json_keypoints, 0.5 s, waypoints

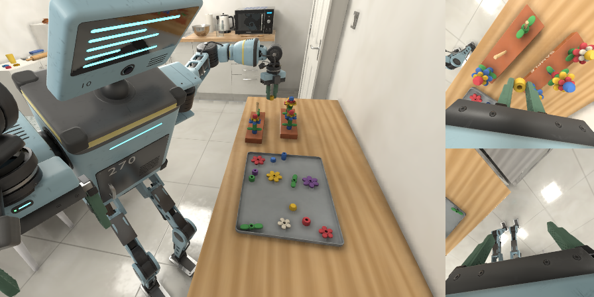R 420 -269 1145, 0 0 -100, 0 -100 0, 110. L 201 716 976, 1 0 -100, 53 85 0, 25. Base. Camera 712 -247 1429, -54 61 -58, 77 64 -5
{"right": {"points": [419.6, -269.1, 1265.2, 419.7, -204.0, 1145.2, 419.7, -334.0, 1145.2]}, "left": {"points": [199.8, 715.8, 1096.3, 212.9, 734.9, 976.4, 189.0, 696.3, 976.2]}, "base": [0.0, 0.0, 0.000]}

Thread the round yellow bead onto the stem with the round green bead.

{"right": {"points": [419.8, -269.1, 1265.1, 419.8, -204.2, 1145.1, 419.8, -334.2, 1145.1]}, "left": {"points": [103.1, 763.5, 1114.1, 115.8, 781.6, 994.2, 92.8, 745.1, 994.0]}}
